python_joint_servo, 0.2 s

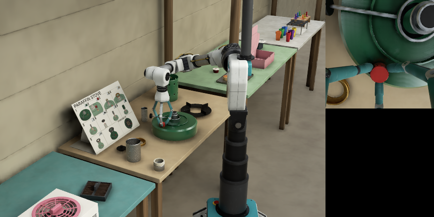R joints 62 44 -69 113 -109 98 97, 417 -115 91, 0 0 -100, -84 54 0, 27, tips 0 -20 200, 16 11 199, -18 9 199. Torso joints 389. Base. Camera 224 2325 1288, 7 -91 -41, -100 -7 -1
arm.servo_j([1.086, 0.760, -1.200, 1.980, -1.904, 1.719, 1.697])
arm.gripper.move(0.027)
arm.move_thumb(0.000, -0.020, 0.200)
arm.move_index(0.016, 0.011, 0.199)
arm.move_middle(-0.018, 0.009, 0.199)
torso.move(0.389)
base.move(0.000, 0.000, 0.000)

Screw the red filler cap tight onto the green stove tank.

arm.servo_j([1.034, 0.745, -1.135, 1.984, -1.931, 1.760, 2.269])
arm.gripper.move(0.011)
arm.move_thumb(0.000, -0.009, 0.196)
arm.move_index(0.001, 0.005, 0.194)
arm.move_middle(-0.003, 0.002, 0.194)
